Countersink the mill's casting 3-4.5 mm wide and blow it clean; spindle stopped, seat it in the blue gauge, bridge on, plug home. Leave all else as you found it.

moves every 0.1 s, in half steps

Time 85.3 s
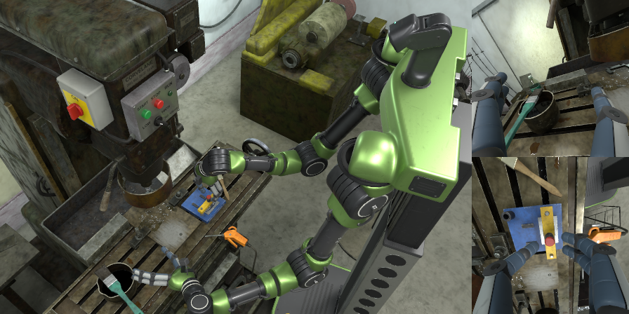C549 R476811470505600497582494443035t500473645i512525647m488526647e568778485 L435800395412500547543544579126t500575645i512426647m488426647e557790388

R558414556501500504500
R570418574
R569430578
R558446567
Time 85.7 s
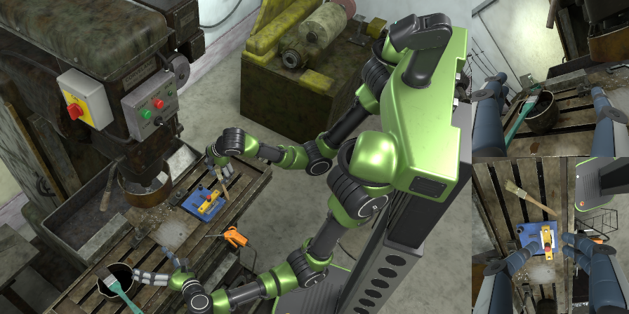C549 R487797481503600497582496443035t500473645i512525647m488526647e574782489 L435800395412500548543544579126t500575645i512426647m488426647e557790388

R539464546
R522482524
hold
hold
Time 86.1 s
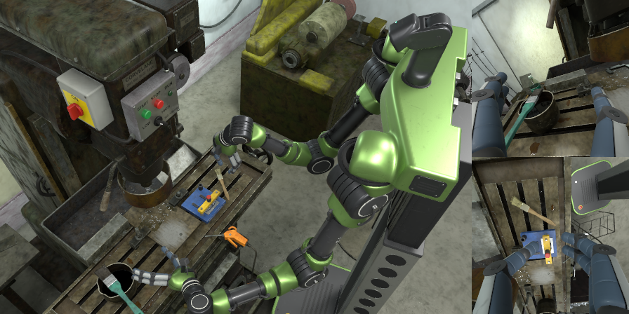C549 R492792487503600497582496443035t500473645i512525647m488526647e576783491 L435800395412500548543544579126t500575645i512426647m488426647e556790388

R502498502
hold
hold
hold
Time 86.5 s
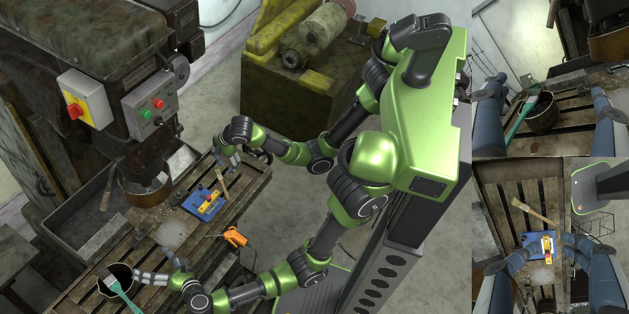C549 R492792487503600497582496443035t500473645i512525647m488526647e575783491 L435800395412500547543544579126t500575645i512426647m488426647e557790388

hold
hold
hold
hold
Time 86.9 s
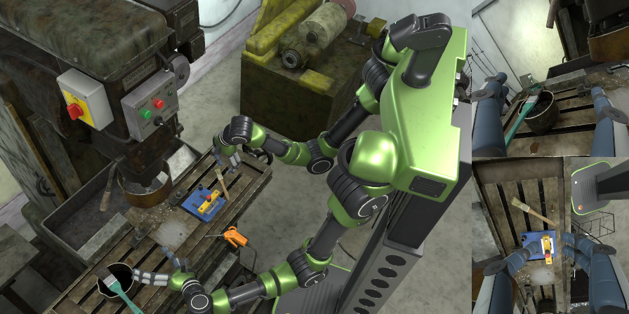C549 R492792487504600498582496443035t500473645i512525647m488526647e575783491 L435800395412500547543544579126t500575645i512426647m488426647e557790388

done
